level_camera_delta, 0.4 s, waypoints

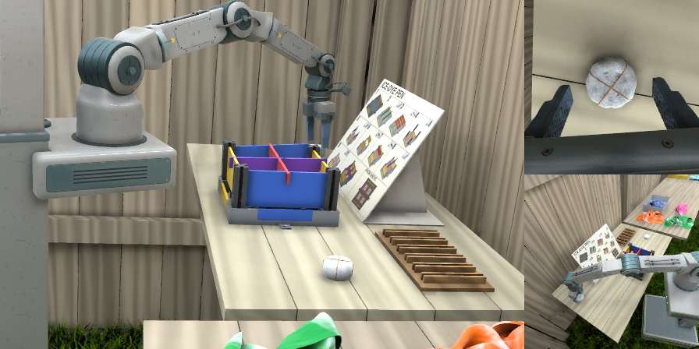R 204 493 2120, 7 100 3, 43 0 -90, 78. Base. Camera 544, 2 28 96, 100 -8 0

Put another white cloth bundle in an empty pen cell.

R501526501500500500500 B500500500
